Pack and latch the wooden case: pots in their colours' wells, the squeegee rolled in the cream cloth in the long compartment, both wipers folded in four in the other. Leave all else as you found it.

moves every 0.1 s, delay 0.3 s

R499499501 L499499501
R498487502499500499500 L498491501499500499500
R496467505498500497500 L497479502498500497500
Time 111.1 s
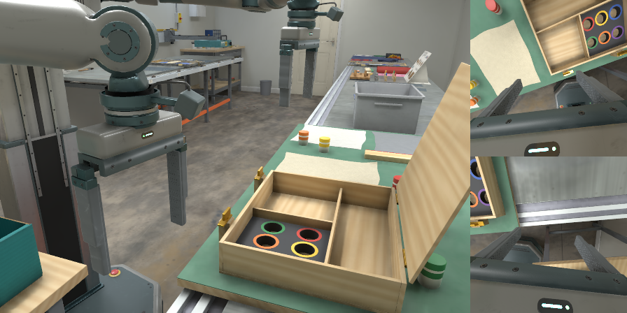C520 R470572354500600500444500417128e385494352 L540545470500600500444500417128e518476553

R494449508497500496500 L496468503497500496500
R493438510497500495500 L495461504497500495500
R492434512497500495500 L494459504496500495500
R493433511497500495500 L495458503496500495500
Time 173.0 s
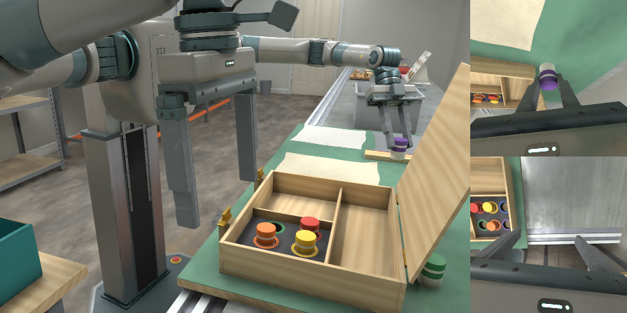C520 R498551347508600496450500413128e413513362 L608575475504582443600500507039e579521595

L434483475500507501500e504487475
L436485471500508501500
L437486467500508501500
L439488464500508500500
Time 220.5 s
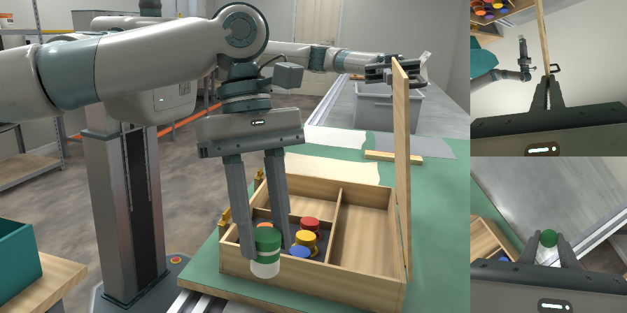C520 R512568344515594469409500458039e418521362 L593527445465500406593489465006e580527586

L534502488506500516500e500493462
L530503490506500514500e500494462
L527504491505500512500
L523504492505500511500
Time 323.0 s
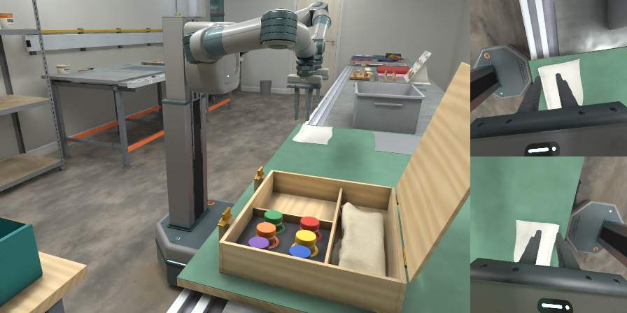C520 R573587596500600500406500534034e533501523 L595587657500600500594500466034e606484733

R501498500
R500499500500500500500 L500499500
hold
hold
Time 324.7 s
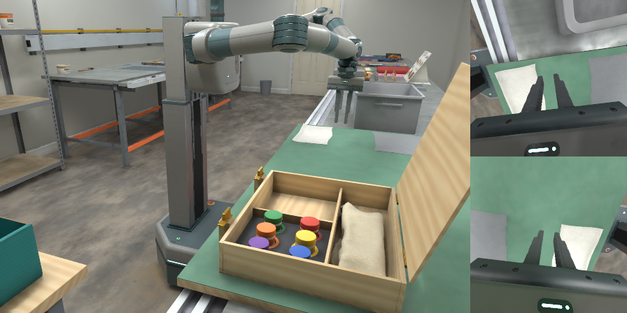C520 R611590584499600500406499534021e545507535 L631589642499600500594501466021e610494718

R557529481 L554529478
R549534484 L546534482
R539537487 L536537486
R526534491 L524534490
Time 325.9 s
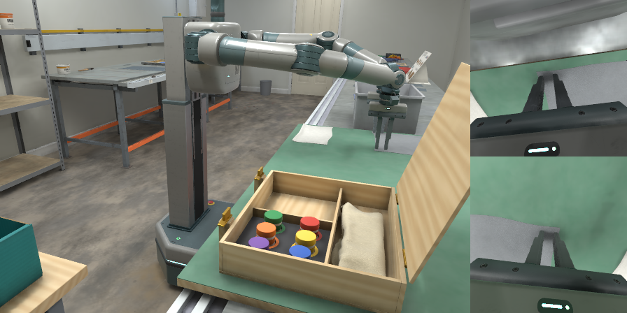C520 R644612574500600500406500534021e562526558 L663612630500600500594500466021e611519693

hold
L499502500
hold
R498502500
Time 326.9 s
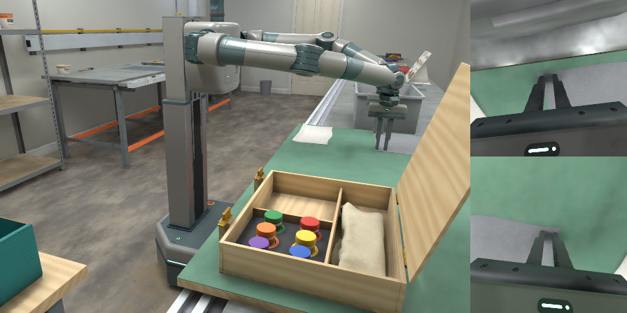C520 R644612574500600500406500534019e562527558 L663612630500600500594500466019e611520693

R478502508500500500503 L479502508500500500503
R472502510500500501503 L474502510500500501503
R470502511500500501497 L472502511
R469502511 L471502511500500501497e502490518
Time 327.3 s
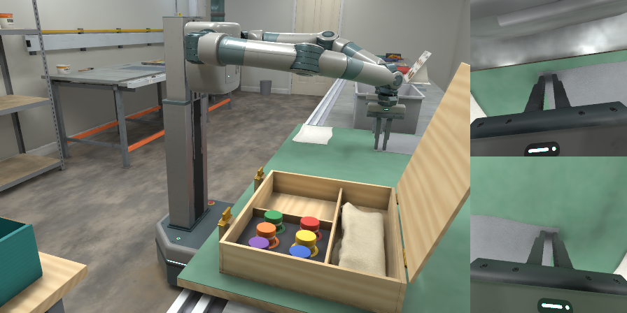C520 R642612574501600500406501534021e560525554 L660612630501600500594499466019e611518697

R469502511 L470502511
R468502511501500501500 L469502511
R468502511 L469502511
R468502511 L469502512
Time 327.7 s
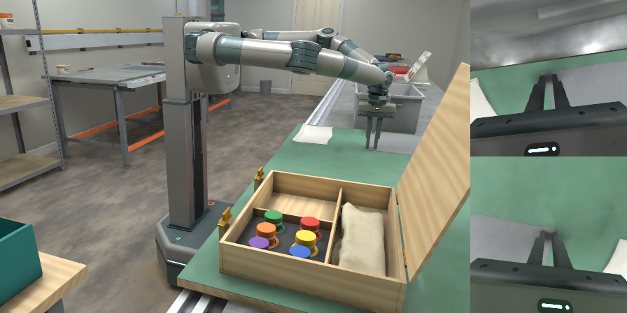C520 R634612577501600499406501534017e556523547 L653612633501600500594499466017e612513703

R469502511501500501503e491495487 L469502512500500501503
R469502511 L469502512
R468502511 L469501512
R468502511 L469501512
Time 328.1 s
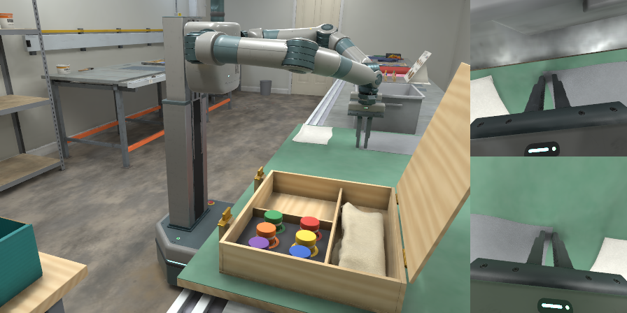C520 R625612580501600500406501534021e552521541 L644612636501600500594499466021e613510709

R468502511 L470501511
R470502510 L473501511
R473502510 L475501510
R478502508 L479501508
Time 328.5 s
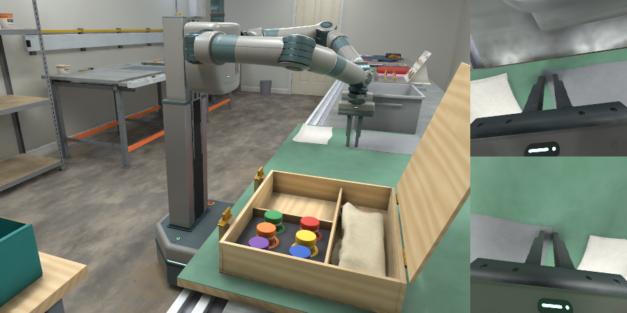C520 R617612583502600500406501534021e548519537 L636612639501600499594498465021e613507713

R482502506 L483501506
R487502504
L493501503
R494502502
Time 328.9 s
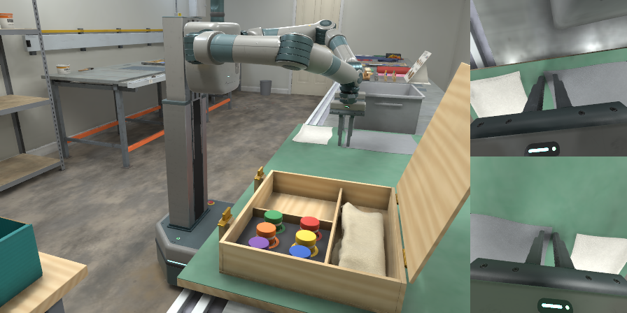C520 R610612585501600500406501534021e546518534 L629612641501600499594499466021e612506716

hold
hold
R498493501 L498493501e499495498
R500484500 L501484501
R508472496500500501500 L509472498
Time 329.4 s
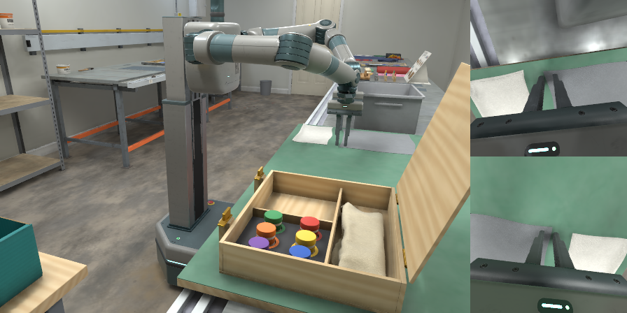C520 R609612586501600500406501534021e546518534 L628612641501600499594499466021e612505716

R518463492500500500508 L518463495500500500508
R530462486 L531462491500499500500
R540466482500500500509 L541466488500500500516
R548474478 L550475485
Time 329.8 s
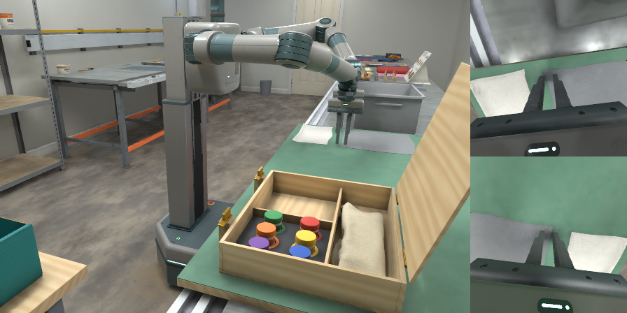C520 R610607585500600500406500534021e546515534 L630607641500600500594499465020e612502716

R551484476500500500505 L554483484500500500505
R550493477 L553493485
R546500478499500500503 L548500486500500500503
R536505483 L538504489
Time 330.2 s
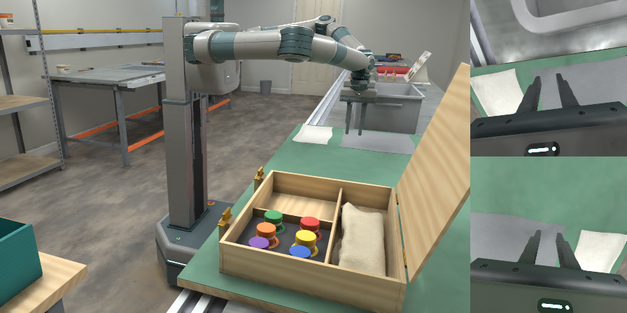C520 R622598580500600500406500534041e550513540 L643597638500600500594500466041e612502711

R527506487 L528507492
R516505492 L517505496
hold
hold
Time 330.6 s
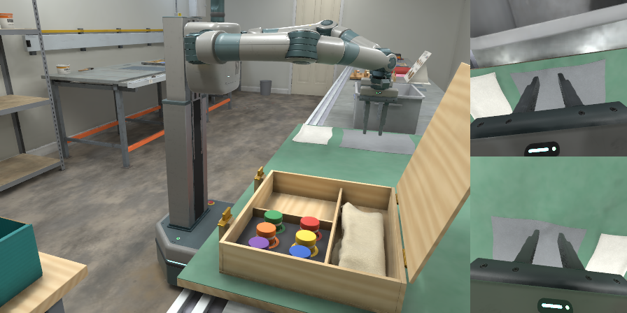C520 R637598573499600501406499534044e557516549 L657597633499600500594501466044e612508702

hold
hold
hold
R499512499500499499500 L499511497500499499500
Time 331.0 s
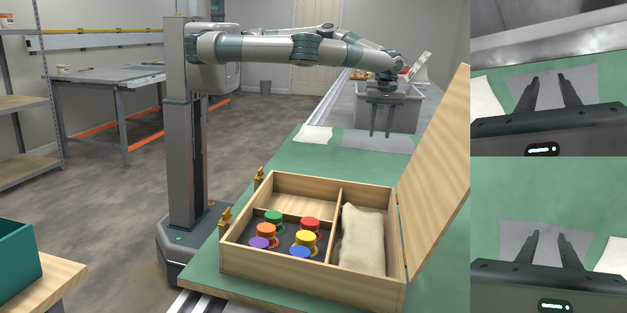C520 R640599572500600500406500534044e558517551 L661598633500600500594500466044e612509700

R499523497 L499523494500498499500
R499532496 L498532495
R499533497500499500500 L499533496500499500500e498521484
R499527499 L499527499e498517489
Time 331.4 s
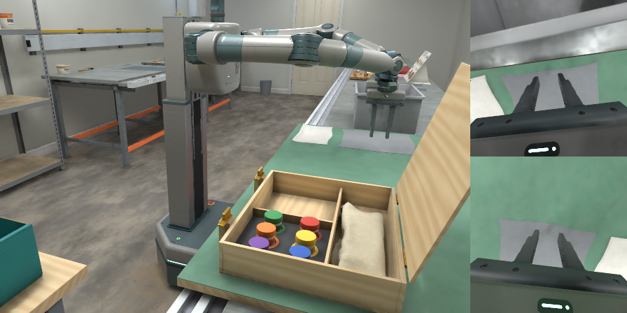C520 R640601572500600500406500534044e558519550 L661601632500600500594500466044e611511699

R499520501 L499519500e499516489
R498512501 L498512501
R498508501 L498508501
hold
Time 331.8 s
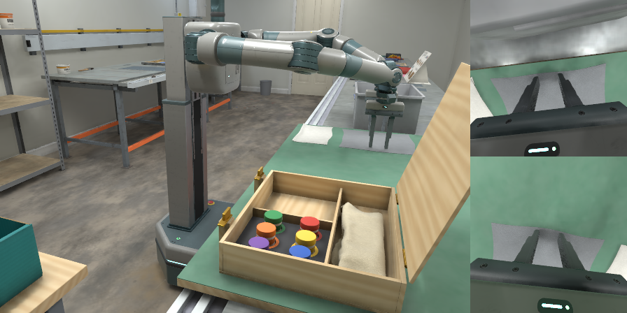C520 R640611571500600500406500533044e558524551 L661610631500600500595500467044e611516696

hold
hold
R499503500500500500492 L499502501500500500492
hold
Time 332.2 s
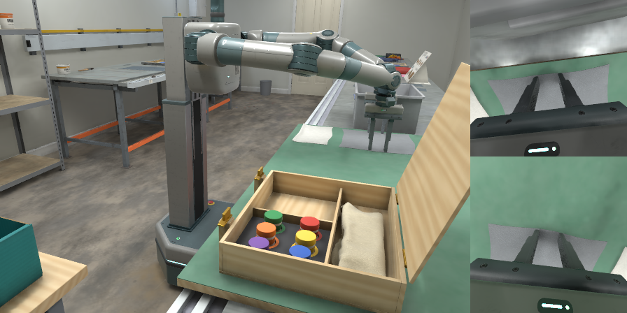C520 R640612571500600500405500533044e558525552 L661612631500600500594500467044e611517696

hold
hold
hold
hold
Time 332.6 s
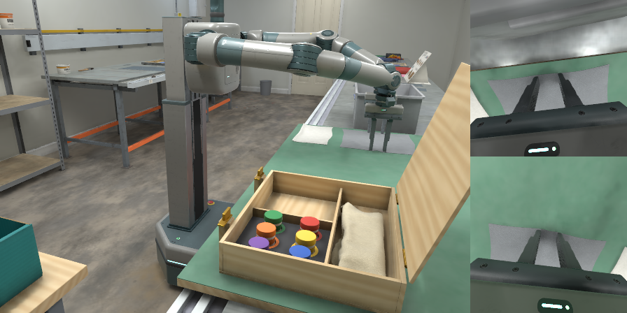C520 R640612571500600500405500533037e559526552 L661612631500600500594500467044e611518696

R499503500500500500493 L499502500500500500494
hold
hold
hold
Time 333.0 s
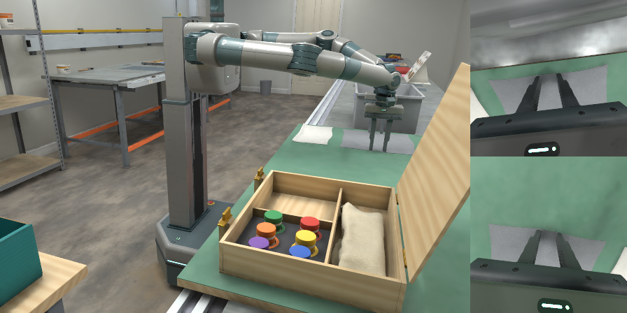C520 R640612571500600500405500533035e559526552 L660612631500600500594500467032e611518696

hold
hold
R499500500 L499500500
R499500500500500500503
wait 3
R498501501500500500492 L499501501500500500495
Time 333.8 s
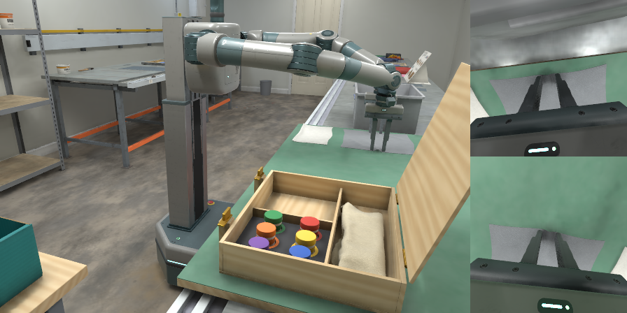C520 R640612571500600500405500533034e559526552 L661612631500600500594500467031e611517696

R498502501 L499502501500500500492
R498502501500500500492 L499502501500500500492
hold
R498502500
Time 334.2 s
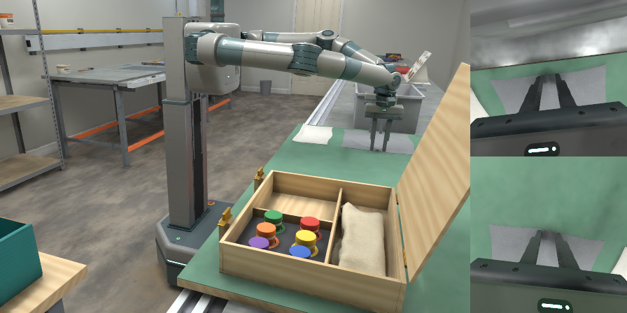C520 R640612571500600500405500533026e559525552 L661612631500600500594500467024e611517696

R498502500500500500494 L499502501500500500493
hold
hold
R499502500500500500496 L499502501500500500496
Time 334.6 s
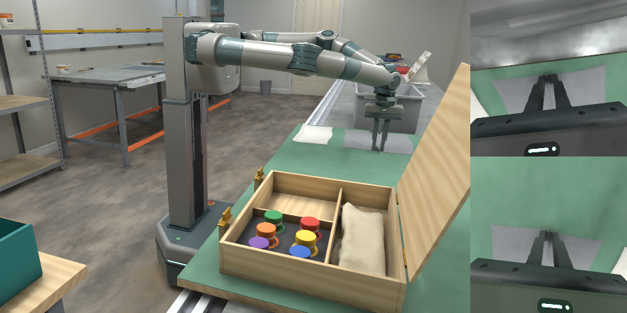C520 R640612571500600500405500533013e558525552 L661612631500600500594500467013e611518696

hold
R499502500500500500497 L499502501500500500497
hold
R498502500500500500497 L499502501500500500497
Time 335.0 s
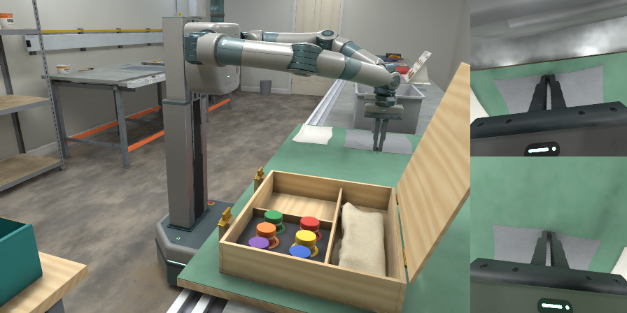C520 R640612571500600500405500533009e558526552 L660612631500600500594500467009e611518696

hold
hold
hold
hold
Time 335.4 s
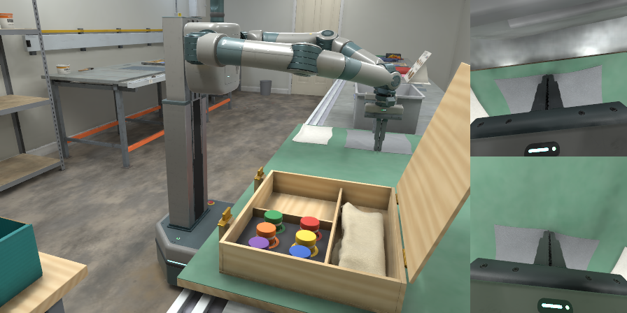C520 R640612571500600500405500533002e558526552 L660612631500600500594500467002e611518696

hold
R499497500 L499497501
R499492500 L499492501
R499484500 L499484501
R498475501 L499475500
R497469501500501500500 L498469500
R498466501 L498466500
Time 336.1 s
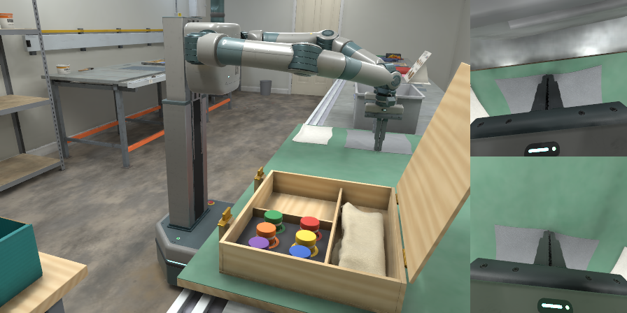C520 R640611571500600500405500533002e558525551 L661611631500600500594500467002e611516697

R498465500 L499465501
R499465500 L499465501
R499464500 L500464501500501500500
R498464501 L499464501
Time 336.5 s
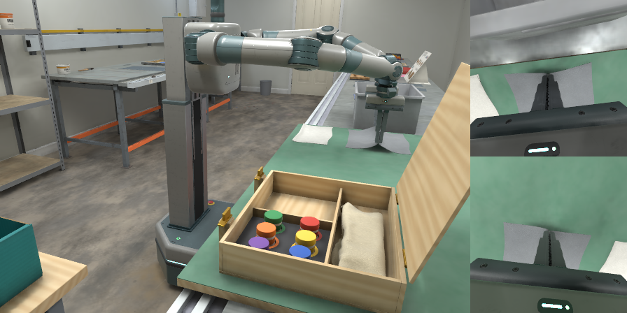C520 R640601571500600500406500533002e558519550 L660601631500600500594500467002e611511698

R498464500 L499464501
R497465500 L499465501
R498467500500501500500 L499467501
R498470501 L500470500
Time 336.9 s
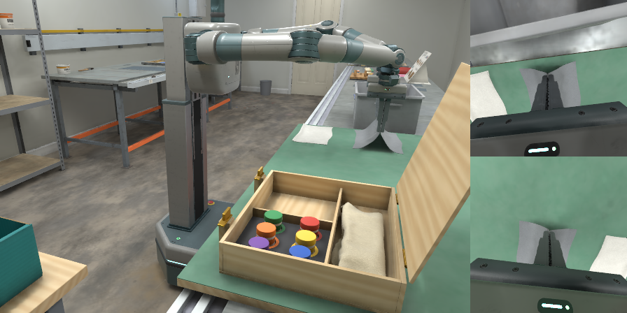C520 R640591571500600500406500533002e557513549 L661590631500600500594500466002e611505699

R498476501 L499476500
R498481501 L500481500
hold
L499494501
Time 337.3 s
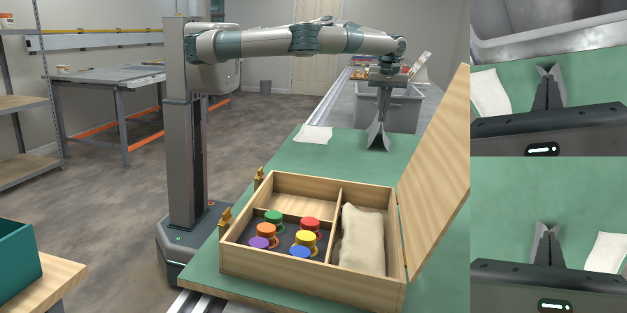C520 R639581571500600500406500534002e556508549 L661581631500600500594500466002e610500699

hold
R499498500
hold
hold
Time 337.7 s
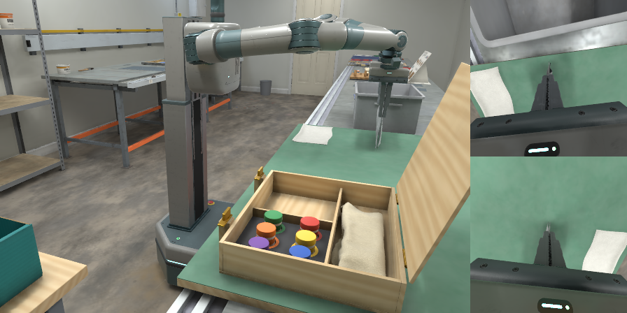C520 R639579571500600500406500534002e556507549 L661579631500600500594500466002e610499699

hold
hold
hold
hold
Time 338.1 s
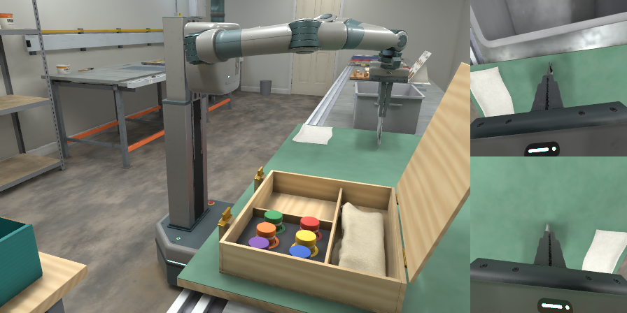C520 R639579571500600500406500534002e556507549 L661579631500600500594500466002e610499699

hold
hold
hold
hold
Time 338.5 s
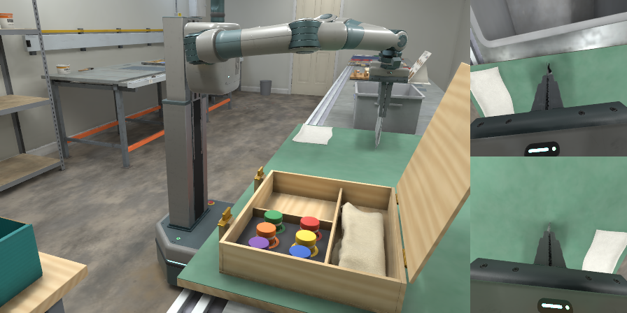C520 R639579571500600500406500534002e556507549 L661579631500600500594500466002e610499699

hold
hold
hold
hold
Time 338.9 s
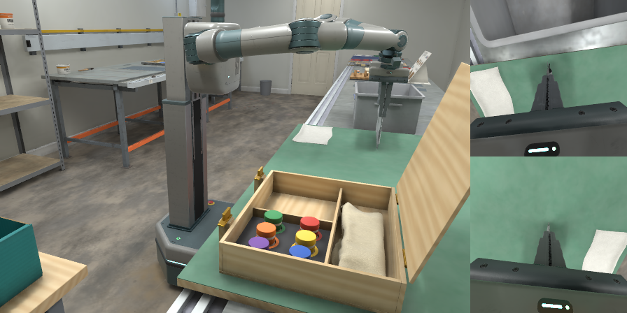C520 R639579571500600500406500534002e556507549 L661579631500600500594500466002e610499699

hold
hold
hold
R496500501 L496500502
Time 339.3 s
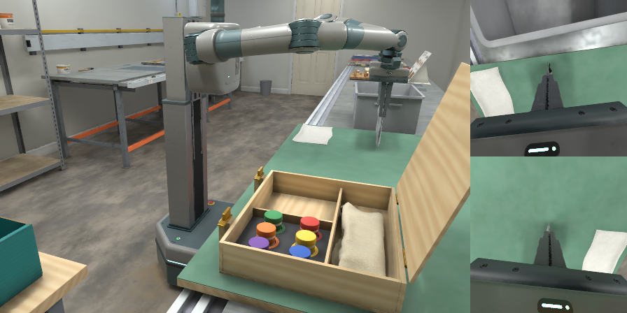C520 R639579571500600500406500534002e556507549 L661579631500600500594500466002e610499699

R493502502500500499500 L494502503500500499500
R490504503499500498500 L491504504
R488506505 L488506504500500498500e500497508
R486509505499500498500 L486508505499500498500
R485511506499500497500 L485511506499500497500
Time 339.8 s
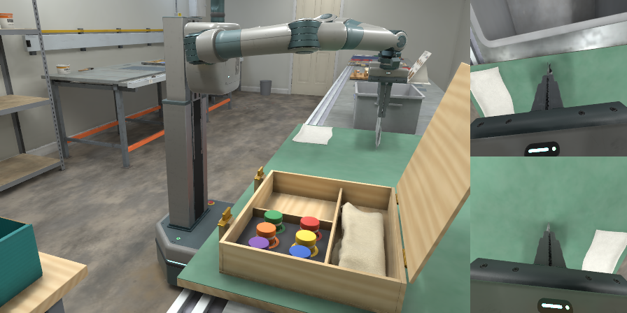C520 R638579571501600500406501534002e555507548 L660579631501600500594499466002e610499701

R483514507499500497500 L483514507499500497500
R482517507499500496500 L482517507499501497500
R480519507499500496500 L480519507498500496500
R479522508499500496500 L479522508498500496500
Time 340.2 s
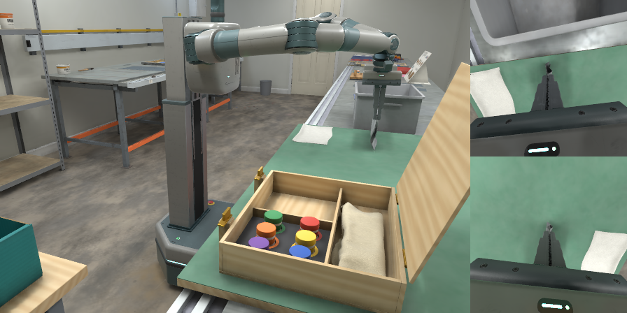C520 R634583573504600498406504534002e552507543 L656583633504600499594496466002e610497706

R478524508499500496500 L478524508498500496500
R477526509498500496500e490509487 L478525509498500496500
R477526509498500495500e490509487 L477526509498500495500
R476526509498500495500e490507488 L476526509498500495500
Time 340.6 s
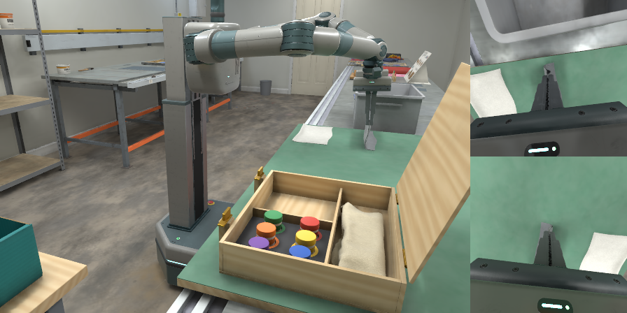C520 R628589575508600497406508534002e548509537 L650589635508600497594492466002e611497711

R476526509499500495500 L476526509498500495500
R476525509499500495500 L476525509498500495500
R477523509499500496500 L476523509498500496500e501504506
R477521509499500496500 L477521509498500496500e501504505
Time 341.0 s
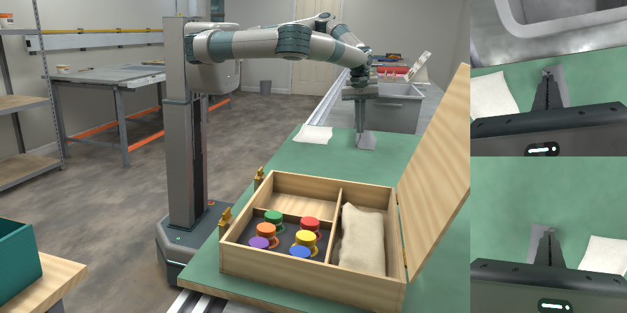C520 R620599578514599495407515534002e544511533 L642599638514599495593485466002e611497716

R478519509499500496500 L478519509499500497500e501504503
R478517508499500497500 L479516508499500497500e501504503
R480514507499499497500 L480514508499500497500e501504502
R482511507 L481511507
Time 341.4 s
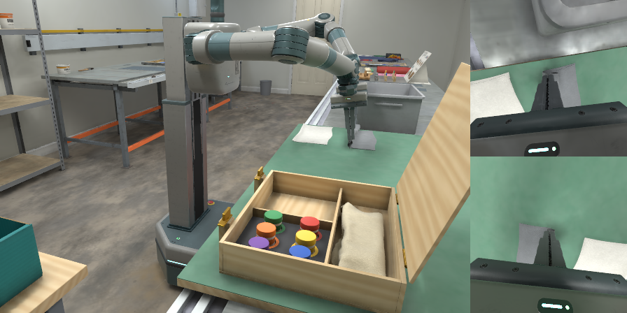C520 R614605580518598494408519534002e542514530 L636605640518598494592481467002e611498718

R484508506499500498500 L483509506499500498500
R486506505 L486507505e502511506
L490504504e502511506
R494502502 Le501507502
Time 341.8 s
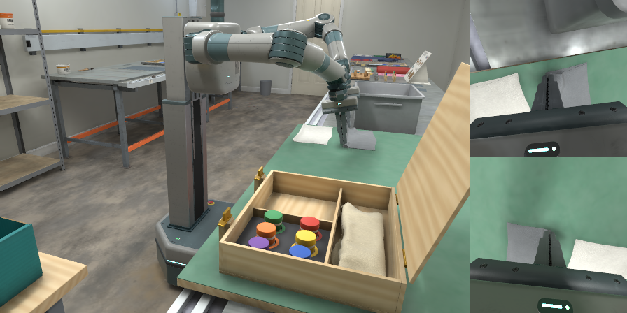C520 R609609582520598493408521533002e540516528 L631609642520598493592478467002e611499720

hold
hold
hold
hold
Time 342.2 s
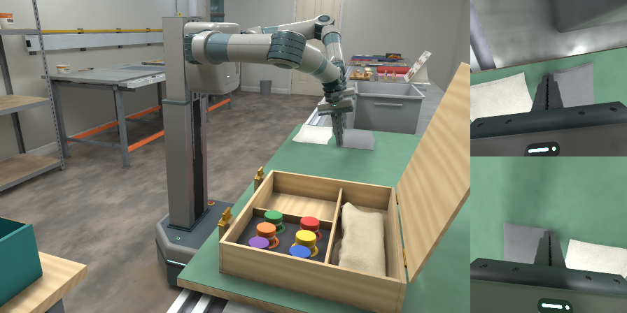C520 R607610583521598493408522533002e539516527 L628610643521598492592478467002e611500721

R497499501500500500512 L498499501500500500512
R495498502500500501524 L496499502501500501524
R492498503501500503500 L492498503501500503500
R490497505502500505508 L489497504502500505508
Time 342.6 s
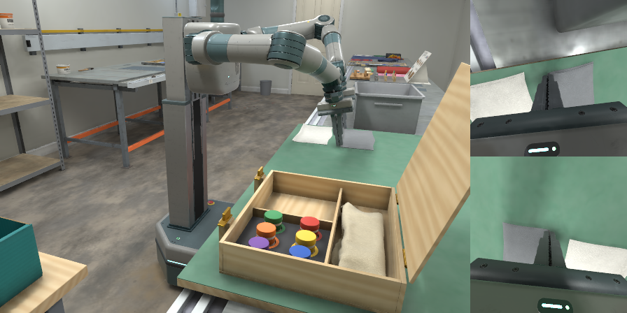C520 R607610583521598493408522533005e539516527 L628610643521598492592478467014e611500721

R489497505502500506500 L488497504502500506500
R489497505502500506500 L488497504502500506500
R488496505502500506500 L488496504502500506500
R489494504502500506500 L488494504502500506500
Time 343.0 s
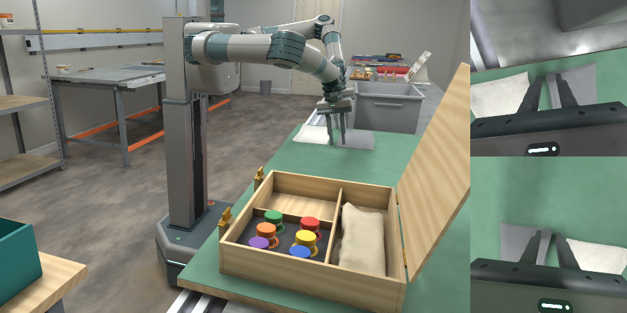C520 R604610584517598494408518534034e539516527 L626610644517598494593482467034e611500721

R490492504502500505500 L490492504502500505500
R492489503502500504500 L492489504502500504500
R494485502501500503500 L494486503501500503500
R497481501501500503500 L497482501501500503500
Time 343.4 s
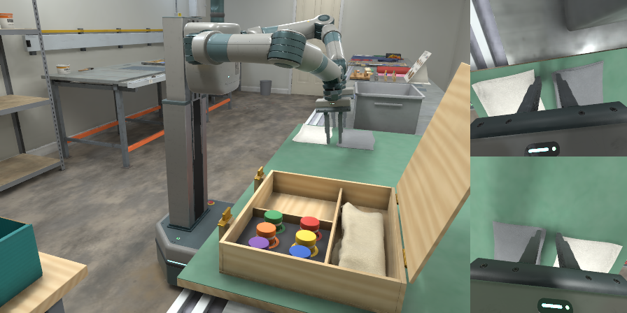C520 R601609585511599496407511534034e539515527 L623608645511599496594489466034e611500722

R500475500501500503500 L501475500501500503500
R504470499501500504504 L505469498501500503504
R510466496502500504500e504482506 L511465496502500504500
R516463494502500504500 L516463494502500504500
